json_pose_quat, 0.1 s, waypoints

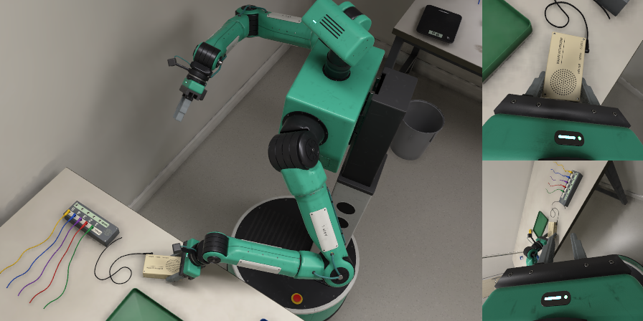R 467 183 1098, 10 76 -64, 51 -59 -63, 33. L 306 534 818, 58 22 -79, 35 -94 0, 65. Camera -80 1177 2404, 18 -57 -80, -91 -41 8
{"right": {"position": [0.467, 0.183, 1.098], "rotation": [0.396, -0.878, -0.221, -0.156], "gripper": 0.033}, "left": {"position": [0.306, 0.534, 0.818], "rotation": [0.059, -0.930, -0.167, -0.322], "gripper": 0.065}}

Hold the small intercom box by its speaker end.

{"right": {"position": [0.463, 0.192, 1.093], "rotation": [0.394, -0.877, -0.226, -0.155]}, "left": {"position": [0.307, 0.533, 0.828], "rotation": [0.059, -0.930, -0.165, -0.324], "gripper": 0.055}}
